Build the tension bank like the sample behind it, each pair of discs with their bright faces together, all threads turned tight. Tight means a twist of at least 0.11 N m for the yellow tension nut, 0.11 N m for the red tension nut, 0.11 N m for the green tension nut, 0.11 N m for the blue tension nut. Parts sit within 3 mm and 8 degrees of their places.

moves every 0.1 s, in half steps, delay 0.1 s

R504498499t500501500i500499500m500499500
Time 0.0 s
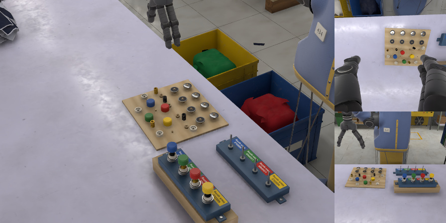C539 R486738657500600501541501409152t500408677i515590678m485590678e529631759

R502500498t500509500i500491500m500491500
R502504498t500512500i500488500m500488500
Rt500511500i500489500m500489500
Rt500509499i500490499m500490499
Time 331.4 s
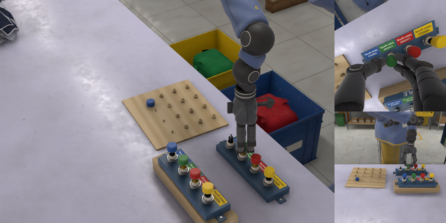C539 R546783563500600500486500401018t500480676i515520678m485520678e526663666

R504496499500592500500t500507498i500493498m500494498
R504496499500572500500t500502500i500498500m500499500
R502496500500546500500t500499500i500501500m500501500
R502496500500522500500t500498499i500503500m500503500
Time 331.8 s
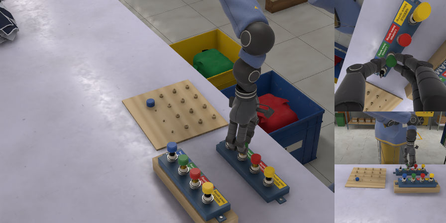C539 R547783563500600500438500421020t500478677i515521678m485520678e526665666

Rt500497499i500504500m500504500
Rt500497500i500504500m500505500
Rt500497500m500503500
R504496503500490500500i500502500e496510501
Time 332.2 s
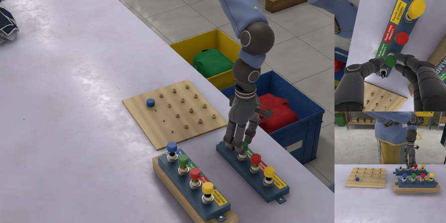C539 R546783563500600500436500423029t500474677i515525678m485525678e526665666

R502496502500460500500m500501500e498506500
R502498502500430502500e507486497
R502498500500412502500
R502496500500404500500
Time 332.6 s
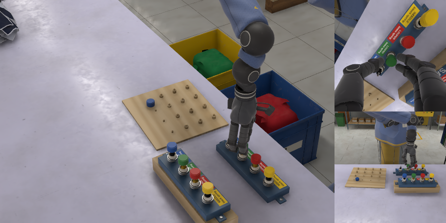C539 R546783563500600500483500402030t500473676i515526678m485526678e527662665

R500496500498402500500
R500496500498402500500
R502496500500400500500
R502496500500400502500
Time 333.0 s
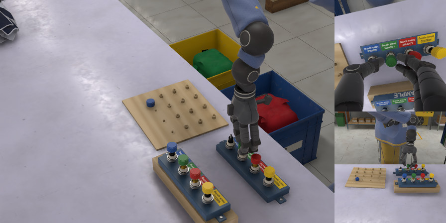C539 R546783563500600500552500415030t500473676i515526678m485526678e529658665

R502496500498402502500
R502496500498402500500e504494499
R500498500500400500500
R500498498500400500500
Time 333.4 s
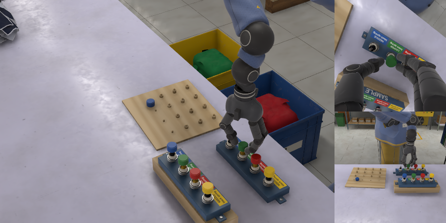C539 R545783563500600500592500462030t500473676i515526678m485526678e531655664

R502496498500402502500
R504496499498402502500e505490495
R504494499498400500500
R504496501500402500500
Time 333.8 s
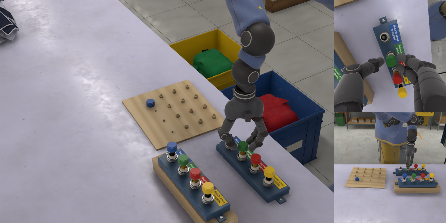C539 R546783562500600500595500532030t500473676i515526678m485526678e533650662

R504498499500402500500
R504498499498402500500
R504496501498400500500
R506496501498400502500e509488496
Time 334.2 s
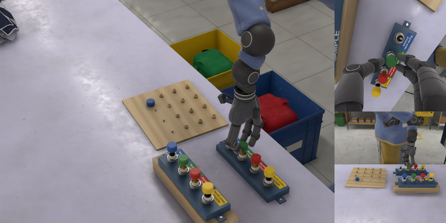C539 R546783562500600500542499591030t500473676i515526678m485526678e537646660

R506496501498400502500
R504496501498402500500
R504496501500402500500
R504498501500402502500
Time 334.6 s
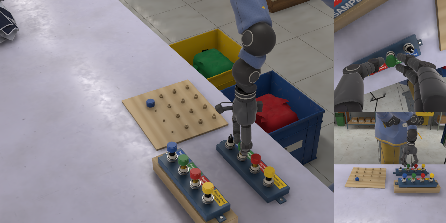C539 R546783562500600500481500598030t500473676i515526678m485526678e540641659

R504496501498402502500
R505496503498402500500
R505496503500400500500
R503496505500400500500e512486490
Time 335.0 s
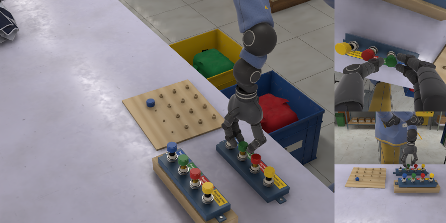C539 R547783562500600500421500561030t500473676i515526678m485526678e544636656

R504496503498400500500
R501498504498402500500i500498499
R504496503500416500500t500505500i500494499m500496500e499500496
R504496503500438500500i500494500e482522507
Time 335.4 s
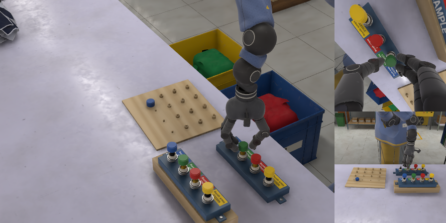C539 R547783562500600500400500492026t500475676i515523678m485524678e546633655

R502498502500464500500m500496500
Ri500501500m500496500
R504496501500498502500t500499500m500496500
Rm500496500
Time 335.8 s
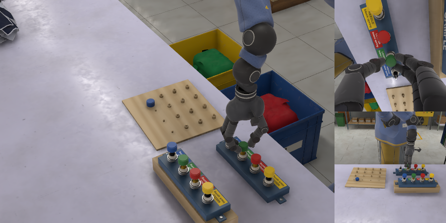C539 R547783563500600500402500481023t500476677i515522678m485521678e545635656

Rt500502500i500498500m500499500
R502498500500520500500t500507498i500494499m500496499
R502498498500552500500t500510497i500492498m500494498
R502496498500580500500t500510496i500492497m500493497
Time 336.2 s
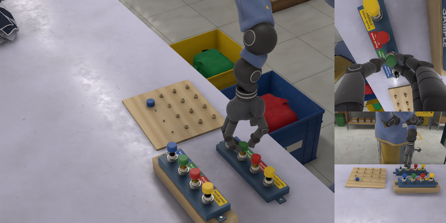C539 R547783562500600500400500498020t500478677i515521678m485520678e544636657

R502496498500594500500t500511496i500492497m500492497e473532511
R502496498500598500500t500514494i500490496m500490496
R500496498500598500500t500516494i500489496m500489496
R500496498500598500500t500518492i500487495m500487495
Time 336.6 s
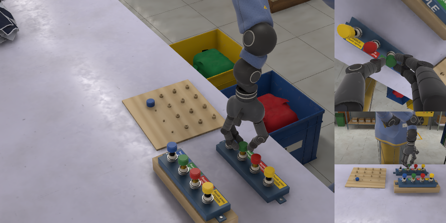C539 R547783562500600500422500562018t500478676i515520677m485519677e540641659

R500496500502600500500
R500496500502600500500t500518493
R500496500500600500500m500487495
R500494502500598500500e480530510
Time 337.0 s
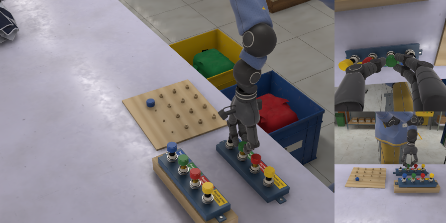C539 R546783562500600500483500598018t500479676i515520677m485519677e537645660

R500494502500598500500
R500496502502600500500
R500496502502600500500
R500496502502598500500
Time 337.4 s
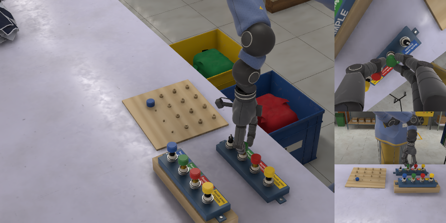C539 R546783562500600500552500585018t500479676i515519677m485519677e534650662

R501494504500598500500e484528509
R501494504500598500500
R501496504502600500500e480536508
R501496504502600500500e478540506
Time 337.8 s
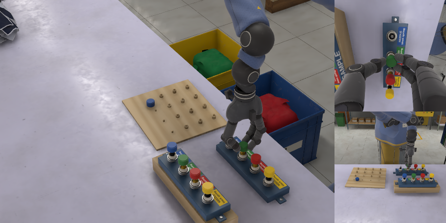C539 R546783562500600500598500521017t500479676i515520677m485519677e531655664

R503496505502600500500
R503494505500598500500
R504494503500598498500e487526506
R504494503500600498500
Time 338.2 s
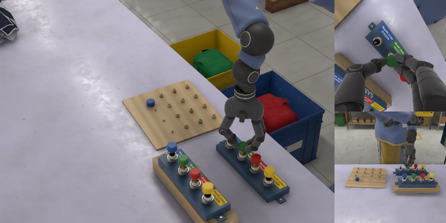C539 R545783563500600500588500452017t500480676i515520677m485519677e528660666

R504496503502600500500
R505494503502598500500t500514495i500488496m500488496
R506494501500600500500t500516493i500486495m500486495
R504496501500600500500t500512495i500489496m500489496e488524508
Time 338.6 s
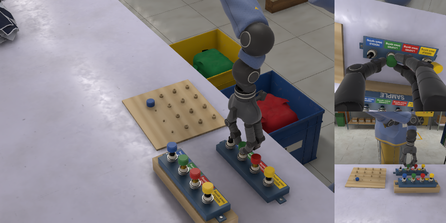C539 R546783563500600500543500410018t500479676i515520677m485519678e527663666

R504494501500600500500t500515494i500488496m500488496
R504494501500600498500t500517493i500487495m500486495
R504494501500600500500t500518493
R502494500500598500500i500489496m500485494
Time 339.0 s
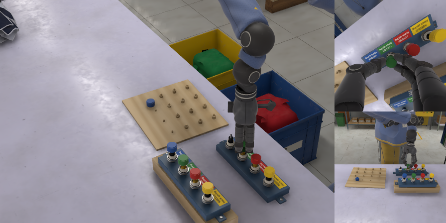C539 R547783563500600500465500406017t500479676i515518677m485520678e526666666

R502494500500578500500
R500494500500554500500
R500494502500530500500
hold
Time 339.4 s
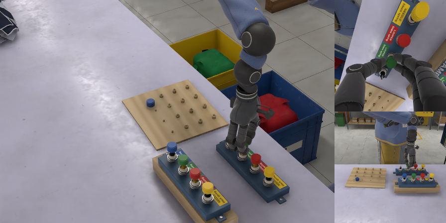C539 R547783562500600500437500422017t500479676i515516677m485521678e525666666

Ri500492497m500482494
hold
Rt500513495i500494498m500486496
Rt500505498i500498499m500495498
Rt500499500i500501500m500501500
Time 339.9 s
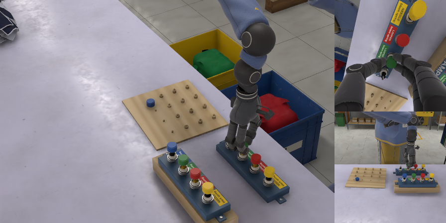C539 R547783562500600500436500423017t500479676i515516677m485522678e525666666

Rt500498500i500502500m500502500
Rt500497500i500504500m500503500
Rt500496500i500505500m500504500
Rt500495500i500508500
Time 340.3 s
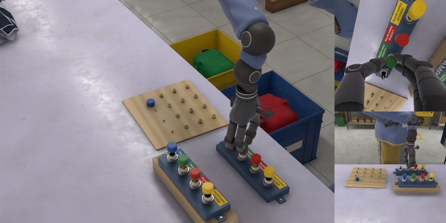C539 R546783563500600500436500423027t500475676i515522678m485526678e525666666

Ri500507500m500502500
Rt500498500i500507500
Ri500503500
Ri500499500
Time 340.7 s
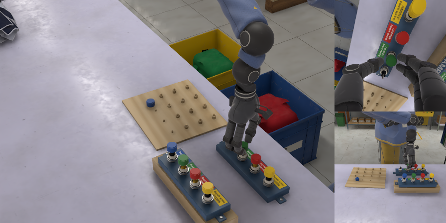C539 R546783563500600500436500423033t500472676i515528678m485527678e525666666

Ri500498500
hold
hold
R502468500e511476504
R502436500e527444509
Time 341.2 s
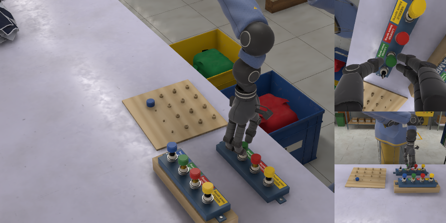C539 R546779563500600500436500423032t500472676i515526678m485527678e526664667

R493402503e531438520
R478390508500498500500t500499500i500501500
R442408515500488500500e520466533
R410442523502478500500m500501500e534446525
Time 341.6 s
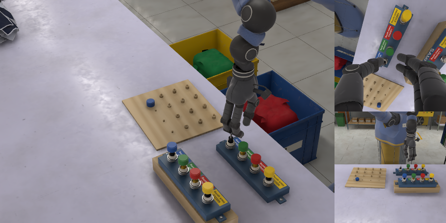C539 R540761564500600499438500421033t500471676i515527678m485527678e532653673

R388472533502466500500e537442521
R380486539500458502500e522470525
R380496552500448502500
R384500563500442502500
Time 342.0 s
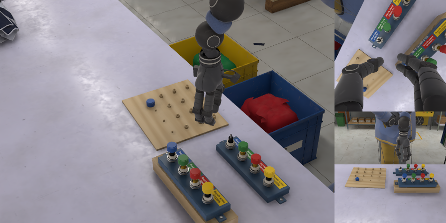C539 R512758574501600500469500405034t500471676i515527678m485528678e537646679

R390500574500434502500e520476524
R398500584499430504500e526466523
R411496590499426504500e522476531
R422498597499424504500e513490537
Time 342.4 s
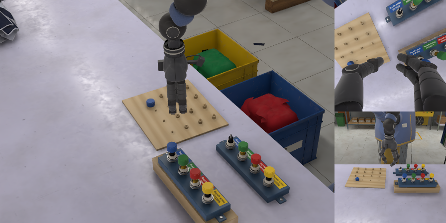C539 R491758591501600499520499402034t500471676i515527678m485528678e541641686

R430500606499424504500e517490540
R439500612499424504500
R452500619502422502500
R461498623502422502500
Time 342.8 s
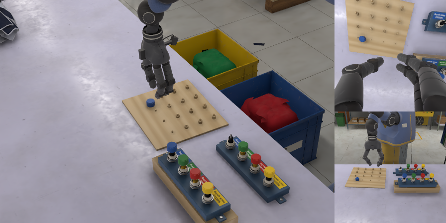C539 R479758612501600499564499423034t500471676i515527678m485528678e546638697

R470504622502424502500e522492551
R478514620500428502500
R486546601500428502500
R492584570502426502500
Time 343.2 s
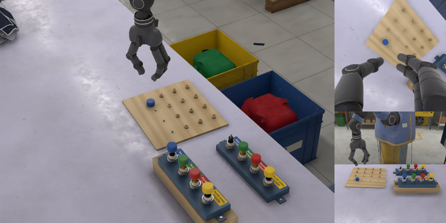C539 R473762636501600499594499466034t500471676i515527678m485528678e552636709

R497604536502430502500
R501598515502436502500
R505576505500456502500
R505552503500480502500
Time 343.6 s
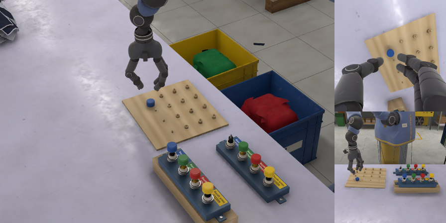C539 R472783641501600500600499510034t500471676i515527678m485528678e547641707

R504530503
R504520501
R504512501
R502504500
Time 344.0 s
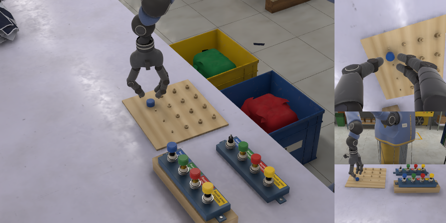C539 R473789642500600500599500512034t500471676i515527678m485528678e545644707

hold
hold
R502498500
R502512500
R500528500
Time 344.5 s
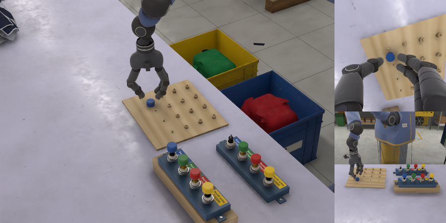C539 R472790641500600500599500512034t500471676i515527678m485528678e544645707

R500534502
R500530502
R502520500
R504512501
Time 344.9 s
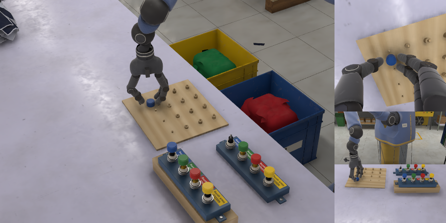C539 R472797642500600500599500512034t500471676i515527678m485528678e541649706

hold
R504500501
hold
Rt500504500i500496500m500494500
